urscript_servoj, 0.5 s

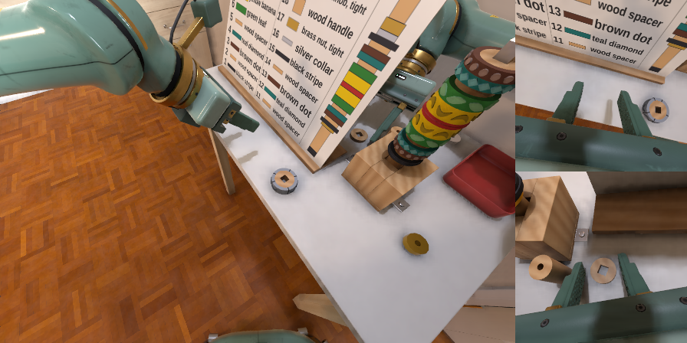R joints 116 48 -90 75 -91 124 -147, 593 -240 722, -49 51 -70, 72 69 -1, 46. L joints 122 38 -83 123 95 -71 -127, 580 11 783, 35 -55 -76, -84 -54 0, 48. Torso joints 24. Base. Camera 307 -3 1029, 53 -2 -85, -5 -100 0
servoj([2.0275, 0.8312, -1.5655, 1.3065, -1.5929, 2.1697, -2.5598]) # right
rq_move(147) # right
servoj([2.1243, 0.6568, -1.4552, 2.1539, 1.6533, -1.2433, -2.2172]) # left
rq_move(143) # left
set_torso([0.024])
set_base([0.000, 0.000, 0.0000])

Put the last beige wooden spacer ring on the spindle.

servoj([2.0140, 0.8348, -1.5606, 1.3129, -1.5927, 2.1467, -2.5547]) # right
rq_move(240) # right
